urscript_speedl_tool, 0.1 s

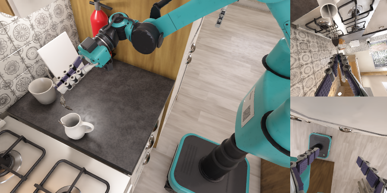R 419 446 888, 0 100 0, 41 0 91, 116. L -210 390 344, -59 33 -73, 78 0 -63, 7. Camera 661, 5 78 63, 100 -7 0

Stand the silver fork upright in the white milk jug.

speedl(in_tool([0.000, 0.000, 0.000, 0.00, 0.00, 0.00]), a=5) # right
rq_move(0) # right
speedl(in_tool([0.110, 0.001, 0.039, 0.00, 0.00, 0.00]), a=5) # left
rq_move(255) # left
